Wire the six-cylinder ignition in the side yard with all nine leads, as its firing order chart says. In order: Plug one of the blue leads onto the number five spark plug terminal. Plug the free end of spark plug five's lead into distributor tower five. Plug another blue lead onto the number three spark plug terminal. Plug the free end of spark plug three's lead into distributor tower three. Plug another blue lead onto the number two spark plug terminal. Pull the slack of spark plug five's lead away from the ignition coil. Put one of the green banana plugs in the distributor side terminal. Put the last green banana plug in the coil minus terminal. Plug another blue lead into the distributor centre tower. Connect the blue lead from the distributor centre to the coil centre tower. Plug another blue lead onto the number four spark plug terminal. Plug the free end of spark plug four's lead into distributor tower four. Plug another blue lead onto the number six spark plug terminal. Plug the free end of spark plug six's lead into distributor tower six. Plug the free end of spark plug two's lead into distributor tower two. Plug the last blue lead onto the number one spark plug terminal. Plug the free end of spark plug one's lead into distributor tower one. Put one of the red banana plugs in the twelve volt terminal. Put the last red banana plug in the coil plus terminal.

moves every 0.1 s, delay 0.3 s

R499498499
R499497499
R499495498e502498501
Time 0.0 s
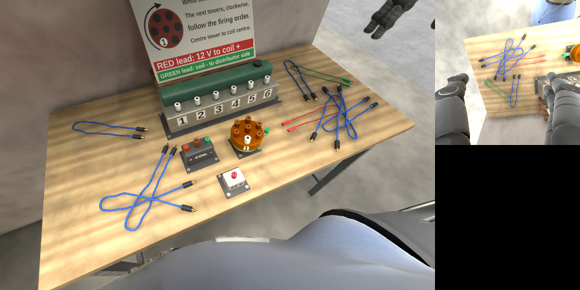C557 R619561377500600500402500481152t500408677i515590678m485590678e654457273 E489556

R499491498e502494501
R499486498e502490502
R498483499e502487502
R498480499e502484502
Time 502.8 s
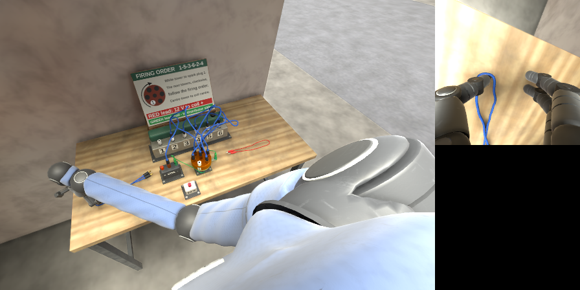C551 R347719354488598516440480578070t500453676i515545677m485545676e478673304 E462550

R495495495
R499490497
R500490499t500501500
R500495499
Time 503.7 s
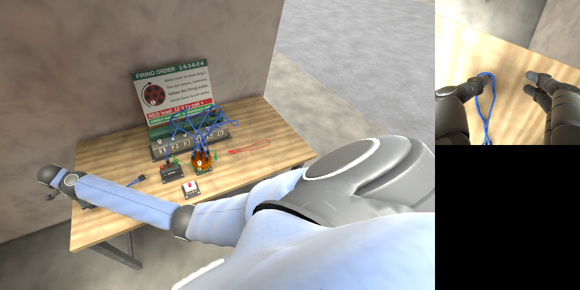C551 R344716352487598517441479578070t500452676i515545677m485545676e476672303 E462550

R528481515498500499500
R536489520
R540497522499500498500
R541502523498500498500
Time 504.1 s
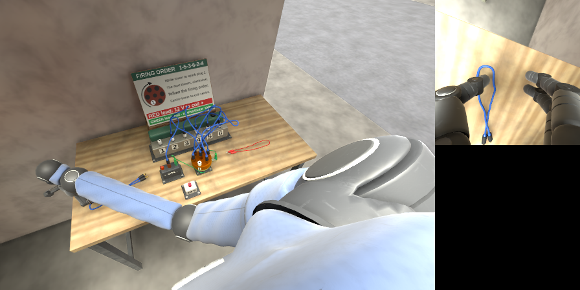C551 R349709354487598516440480578070t500452676i515545677m485545676e479674303 E462550

R540501523498500498500
R540502522498500497500
R540503522498500497500
R540505522498500497500
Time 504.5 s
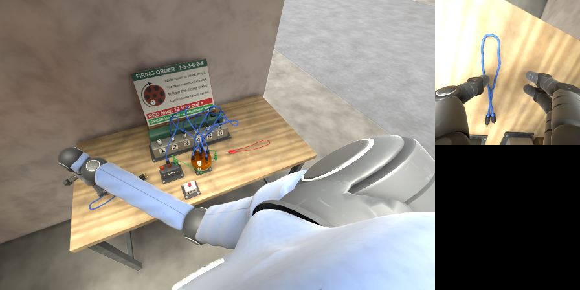C551 R369708366489599512440483578070t500452676i515545677m485545676e488679301 E462550

R540505522
R539506521499499498500
R537507520
R530505515
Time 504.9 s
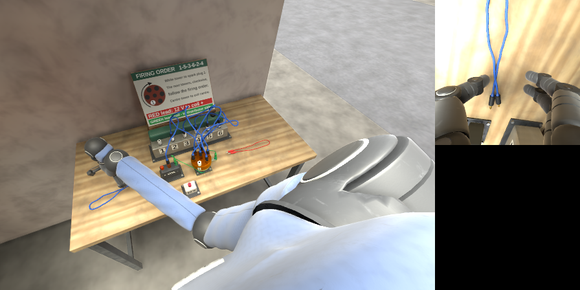C551 R387710376492599509439488579070t500452676i515545677m485545676e496682300 E462550

R522504510500500499500
R511501506
hold
hold
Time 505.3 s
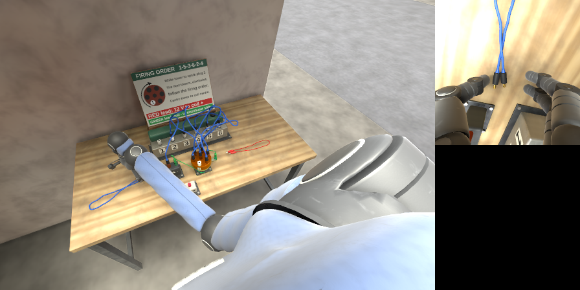C551 R400713383492599508439489578070t500452676i515545677m485545676e502685298 E462550

R500499498
R500499499
R496499501500498500500
R490498504500496500500
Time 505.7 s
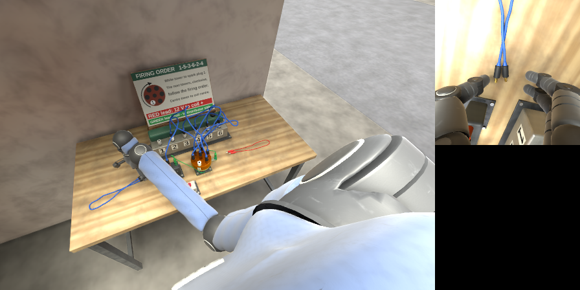C551 R401713384493599508439490578070t500452676i515545677m485545676e502685298 E462550

R484499506500495500500
R482501508500494500500
R486507506500495500500
R492511503501497500500
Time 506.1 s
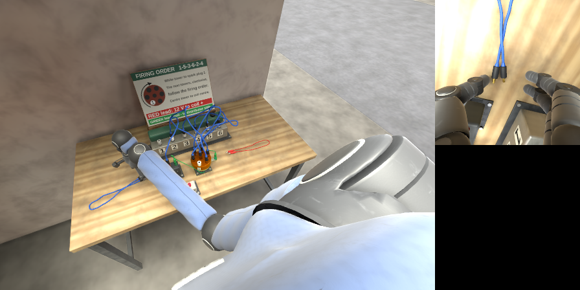C551 R398713386493599507435490576070t500452676i515545677m485545676e498683300 E462550

R497512500
R499509499
R500511497500500501500
R500510496t500494501
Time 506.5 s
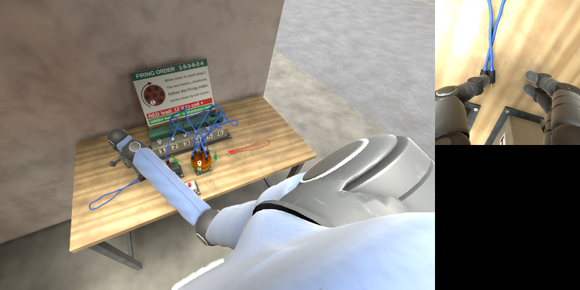C551 R394717389493600507431490571067t500455675i515545677m485545676e496682303 E462550

R504507493t500492501
R508507489t500491501
R511507486t500488502
R513506484t500484503
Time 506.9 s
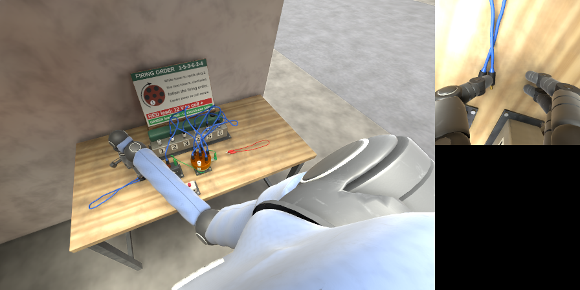C551 R393718389493600506430491571063t500459674i515545677m485545676e495682302 E462550

R514505484t500484503
R513499486t500498501
R511499487
R509498489t500502500
